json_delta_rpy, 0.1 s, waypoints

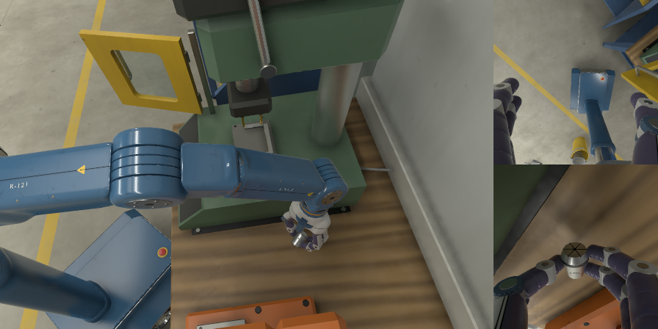R 468 -634 70, -18 2 -98, 0 -100 -2, 22, tips 0 -21 145, 12 21 146, -12 16 146. L 546 225 460, 0 0 -100, 0 -100 0, 126, tips 0 75 145, 12 -74 147, -12 -74 147. Camera 237 -724 817, 36 38 -85, 61 -78 -8

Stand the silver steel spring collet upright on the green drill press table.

{"right": {"position": {"x": 0.1, "y": -0.1, "z": 1.1}, "rotation": {"roll": 0.1, "pitch": 0.3, "yaw": 0.0}, "grip": 0.06, "thumb": {"thumb_x": 0.0, "thumb_y": 12.7, "thumb_z": -4.3}, "index": {"index_x": 0.0, "index_y": -10.0, "index_z": -3.1}, "middle": {"middle_x": 0.0, "middle_y": -9.7, "middle_z": -3.2}}, "left": {"position": {"x": 1.0, "y": 0.8, "z": 0.1}, "rotation": {"roll": 0.0, "pitch": -0.1, "yaw": 0.0}}}
